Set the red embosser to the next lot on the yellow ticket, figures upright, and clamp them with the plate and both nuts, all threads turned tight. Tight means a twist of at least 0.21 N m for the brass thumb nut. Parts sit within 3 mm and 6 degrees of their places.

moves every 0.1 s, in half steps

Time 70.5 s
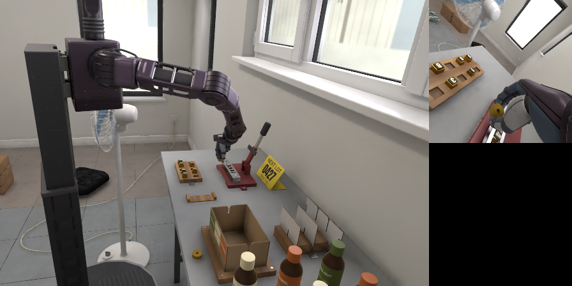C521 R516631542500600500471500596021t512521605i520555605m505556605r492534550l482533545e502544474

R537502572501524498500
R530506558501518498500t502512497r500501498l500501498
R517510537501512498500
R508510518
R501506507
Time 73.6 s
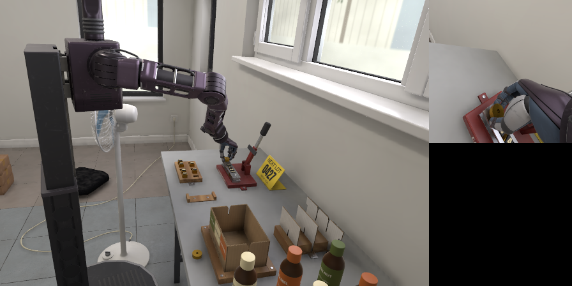C521 R522637553500600500585500552021t512521604i520554605m505555605r492536547l482535542e500549489

R498500499500562500500
R497500501501536498500
R497500501501516498500
Rt502512497i499493498
Rt501508498i499495499m500497499
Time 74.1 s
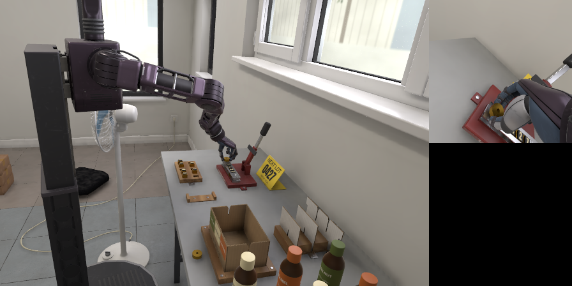C521 R522637553500600500597500524021t513522605i520555605m505556605r492536547l482535542e498553492

Rl500500501
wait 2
Rt501504499i500498499m500498499
Rt500499500i500501500m500501500l500500499
R492500499t500498500i500503500m500502500
R482500497t500496500i500504500m500504500
R481500488t500494500i500508500m500507500r500500501l501499502
R487500475t500496500i499506500m500506500r500499503
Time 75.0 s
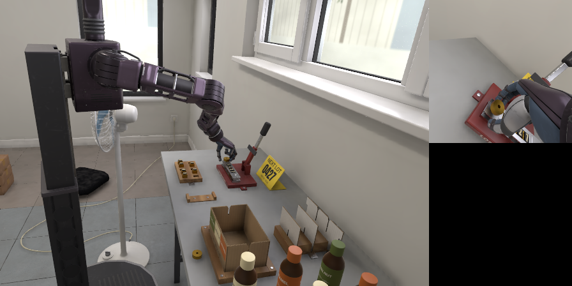C521 R520637551500600500597500524036t513516605i521565606m505564605r492536548l482534543e499553491

R492500468i499503499r500497504l501498505
R490500472i498498499m500501500r500499505l500500503
R484500482i499496499m500499500l500499502
R478500491i499495500r500500502l500500501
R477498499i500494500r500500502l500500501
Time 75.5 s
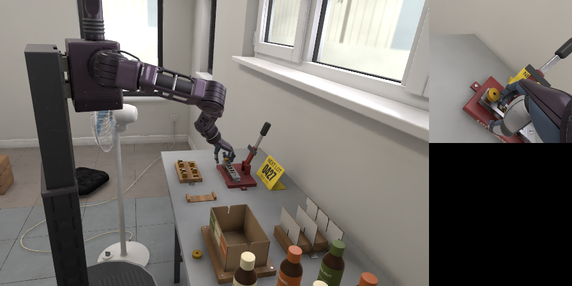C521 R517637546500600500597500524039t513515604i519569605m505564605r492534553l482533547e499553486

R472498504i500493500m500499500l500500501e500496504
R472498516i500491500r500500502l500500501
R472498532l501499502
R477500545i502495500
R490500550i503500500l500500501
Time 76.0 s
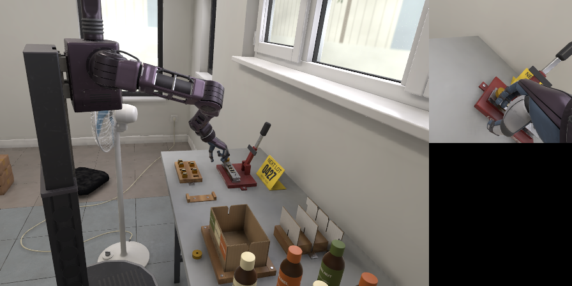C521 R512637550501600500597500523031t513515604i518559605m503558604r492534555l482532549e499554490

R501500548i502502500m501504501l500500501
R517504537i501503500m502510502
R524506521499498502500i500504500m502511502
R527506509m502513503
R527506498m501513503e500496504
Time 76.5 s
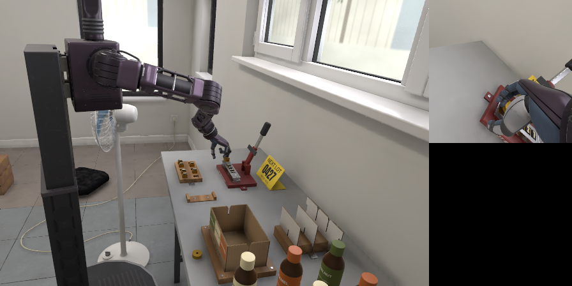C521 R515637557500600500597500524036t513515605i520563605m507564605r492534555l482532550e497555495

R525502493m500510502
R520498482
R516498472m499502500
R509498467m499495499
R506498464m499493499
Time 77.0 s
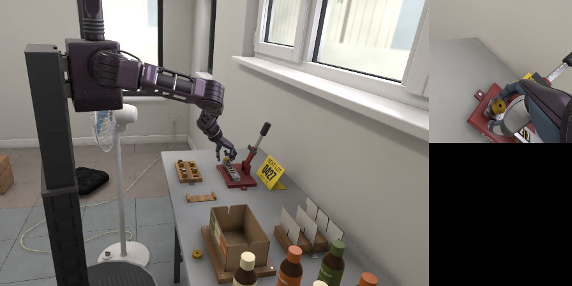C521 R520637551500600500597500524040t513515604i521567605m506568606r492534555l482532550e499553491

R499500467
R490500472i499495500
R481500483i499494500
R478500491
R475500498i500494500
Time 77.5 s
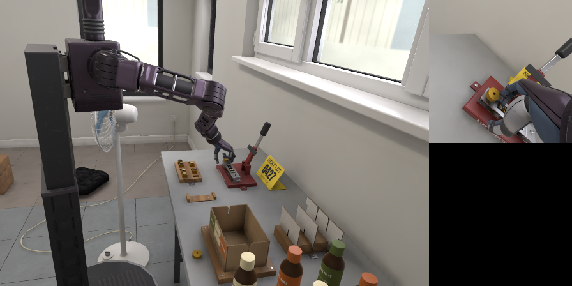C521 R518637545500600500597500524038t513515604i519567606m505564605r492534555l482532550e499553486

R472500504i500493500e500498506
R472498516i501493499
R472498532
R476498546
R490500550
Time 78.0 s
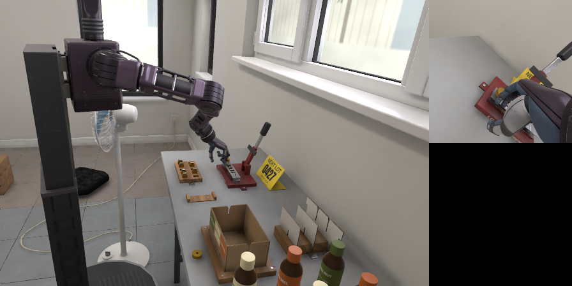C521 R512637550500600499597500523031t513515604i520558604m503558604r492534555l482532550e499554490

R501500548i501503501m501503501
R514502538i500504501m503509502
R525506523i500504501m502511503
R528506510i500503500m502513503
R527506498m502514503e500496504
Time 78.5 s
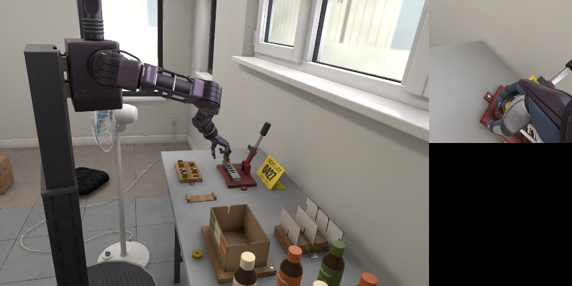C521 R515637557500600500597500524035t513515605i520563605m506563605r492534555l482532550e497555495

R523504492m501510502
R520500484m500506501
R514498476m499500500
R507498477m498496500
R503498488m498494499
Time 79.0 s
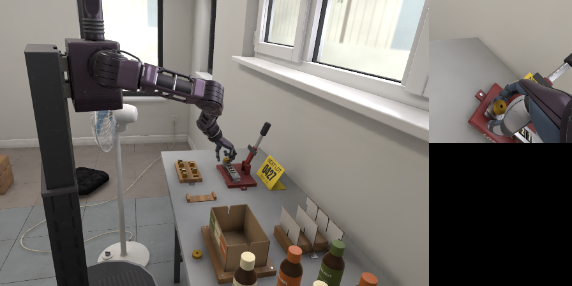C521 R519638552500600500597500524039t513515604i521565605m506568606r492534555l482532550e498554492

R500498496m499495499
Ri499498500m500496499
Rm500496499
Ri499497500
Rm500496499
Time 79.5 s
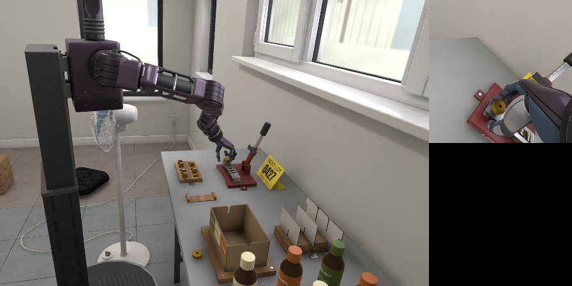C521 R520638552500600500597500524038t513515604i521565606m505565605r492534555l482532550e498554491

Rm500496499
R497500497i498497499m500496499
R496500483i498496499m500495499
R497500471
R493498471
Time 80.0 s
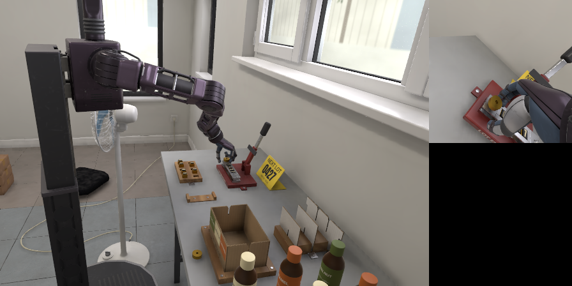C521 R520638549500600500597500524036t513515604i519567605m505561605r492534555l482532550e499553488

R485498479i499493500m500501500
R479498489i500493500m500503501
R476500494
R473500502
R470500509i501495499e499498513
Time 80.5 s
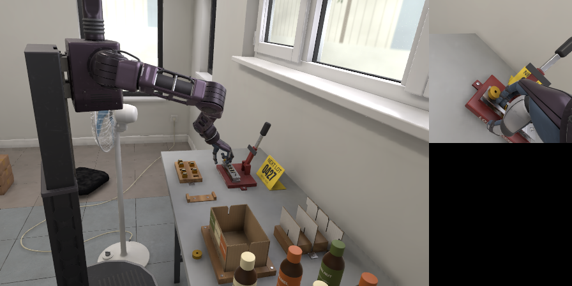C521 R516638545500600500597500523035t513515604i518562605m505563605r492534555l482532550e499554485

R471500523
R475498539
R484500548i502502501
R496500550i502505501
R507500544i501505501m502507501
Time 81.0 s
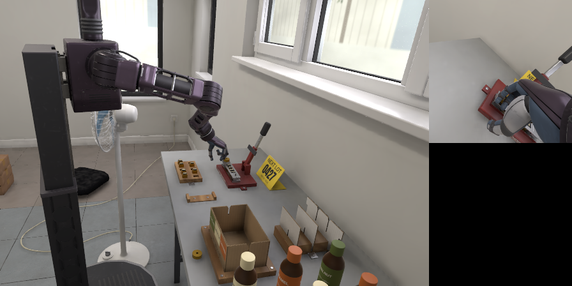C521 R511637553500600500597500523030t513515605i520560605m504555603r492534555l482532550e498555492

R518506534i500504500m502512502
R525506517m502513503
R526506504m502515503
R525504493m501513503
R521500487
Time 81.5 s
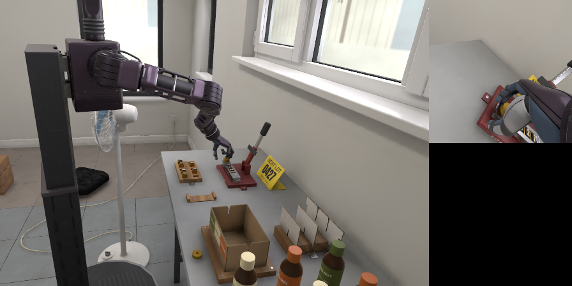C521 R517638556500600500597500524039t513515604i520563605m507570606r492534555l482532550e497555495

R515498480e505492487
R510498472m499496500e507490477
R506498466m499493499e508492471
R502500464
R493500469i499496500
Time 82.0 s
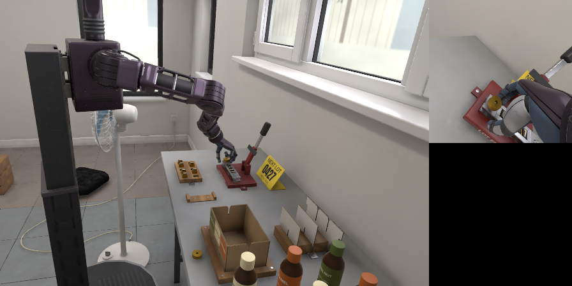C521 R520638549500600500597500524039t513515604i521568605m506565606r492534555l482532550e499553489

R485500479
R479498487i499494500m500499500
R476498494i499493500
R473500502i500493499
R472500510i500493499
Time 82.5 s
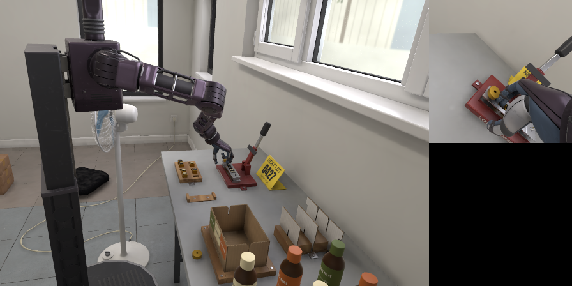C521 R516638545500600500597500524036t513515604i519564605m506564605r492534555l482532550e499554485

R472500525i501494499
R475498539e494502534
R484498548
R494500550i502504501
R506502544i501504501m501505501
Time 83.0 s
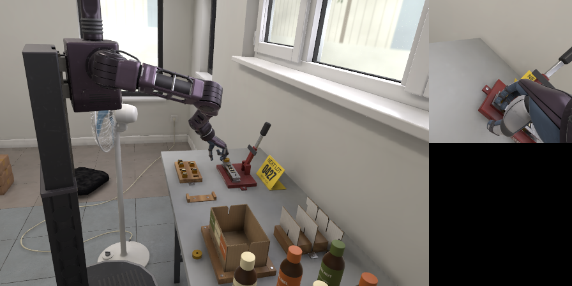C521 R512637552500600500597500523030t513515604i520559605m504555603r492534555l482532550e498554492

R517506531i500504500m502510502
R526506515i500503500m502512503
R526506504m502514503
R526504496m501513503
R521502487m500509501
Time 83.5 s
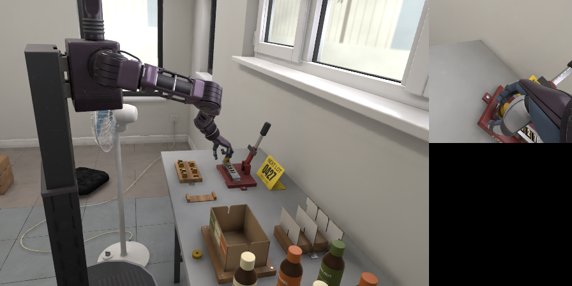C521 R517638556500600500597500524038t513515604i520563605m507569606r492534555l482532550e497555495

R516498476m499504501
R512498470e507490477
R508498466m499495500
R501498466i499499500m499493499
R493500469
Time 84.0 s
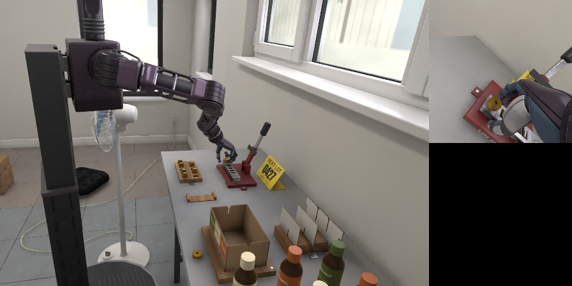C521 R520638549500600500597500524039t513515604i521568606m506566606r492534555l482532550e499553488

R488500476i498495500
R492500482i499494500
R503498488i499494500
R514498504
R519498521i500501500
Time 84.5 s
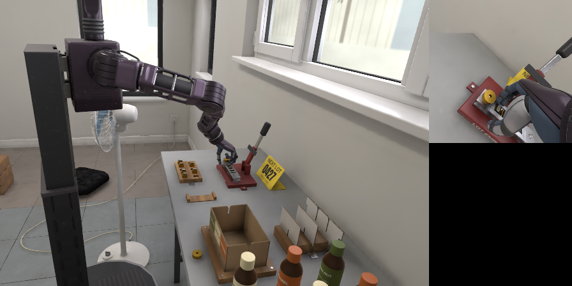C521 R521638546500600500597500524035t513515604i519561606m505564605r492534555l482532550e499553485

R510498539i501502500
R501496544500496500500e495498539
R496496531500480500500
R497496512500462500500
R498498499500444500500
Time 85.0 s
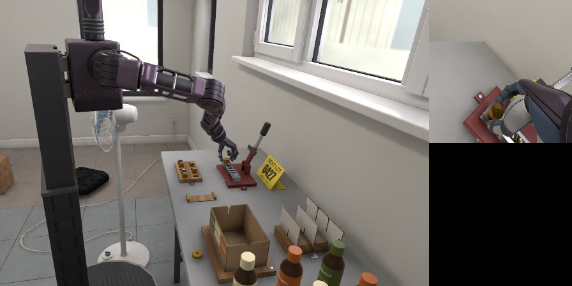C521 R522637553500600499591501541036t513515604i520563606m505564605r492534555l482532550e499552490

R498498499501432498500e507492462
R498498499501426498500
R497498501500426500500e506470492
R497498503500426500500
R497498503500430500500
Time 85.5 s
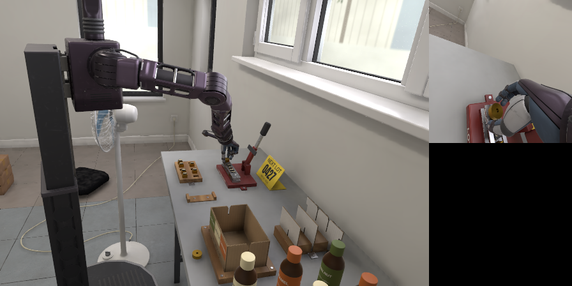C521 R522637553501600499547500588036t513515604i520563606m505564605r492534555l482532550e501547486

R497500501502446501500
R497496501502462501500
R497496503502470501500
R497498501500472500500e498500510
R498500499498472499500
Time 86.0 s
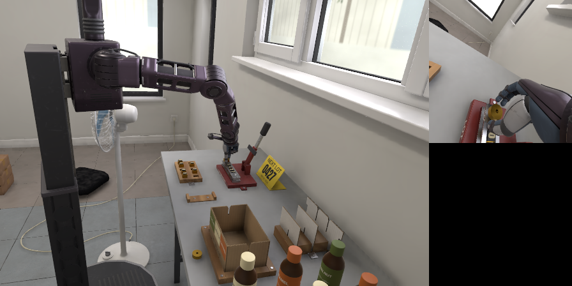C521 R522637553501600500515499599036t513515604i520563606m505564605r492534555l482532550e500542492

R497500497497468501500e500516500
R497498501500464500500
R497500501500472500500
R497500501500486500500e499512497
hold
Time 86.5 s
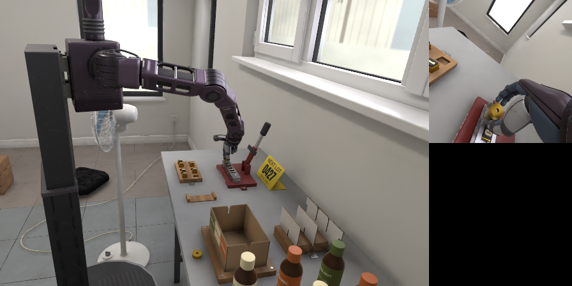C521 R522637553500600500493500600036t513515604i520563606m505564605r492534555l482532550e500546492

hold
R497498501
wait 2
R497500501t500505500i500494500m500494500
R497502503500498500500
Rt500505500i500494500m500494500
R497502501t500504500i500494500m500494500e499510491
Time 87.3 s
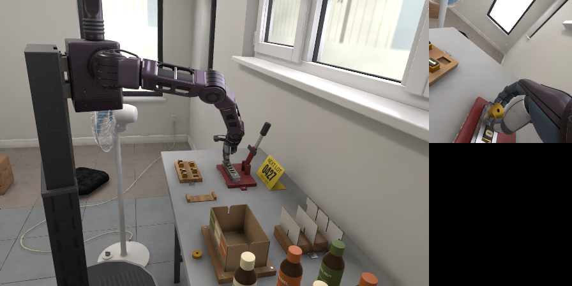C521 R522638553500600500493500600026t513519605i520558606m505558606r492534555l482532550e500547492

Rt500504500i500494500m500494500
R498500499501504498500t500499500i500498500m500494500
R498500499501522498500t501511497i499493498m500494497r500500499l500500499
R498500499500540500500t502524491i498487495m499489494r500500497l500500498
R498500499500548500500t504534485i497483493m499485492l501500498
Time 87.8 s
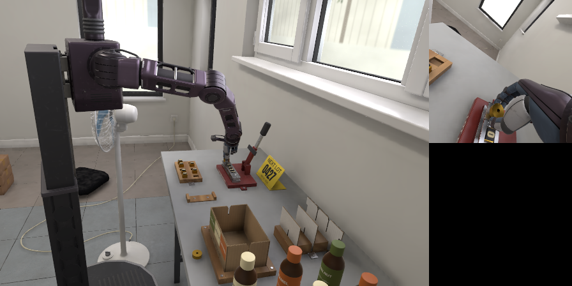C521 R522638553500600500507500600020t513522604i521555606m505555605r492534554l482533549e500546490

R497498501500550500500t504532486l501500498
R499496502500552500500t504532486i497482493m500484493r500500498l501500498
R499498502498552499500r500500498
R499498502498550499500r500500498l500500498e499494508
R497498501500552500500
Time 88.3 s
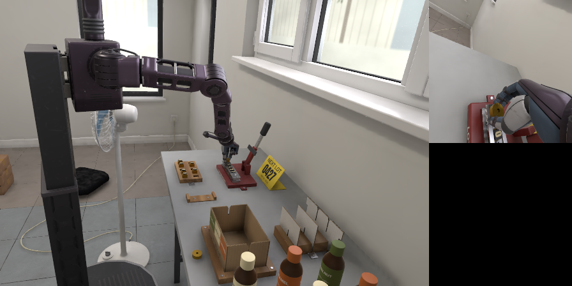C521 R522638553500600500550500587019t511522604i522553605m507555605r492534551l483533546e500542493

R498498499500550500500i496484494r500500498l500500498e501516487
R498498499501552498500e500526489
R498498499498552499500t510532486m497483492r500500498l500501498e499536487
R500498500498550499500e496538488
R500498500500552500500e494542493
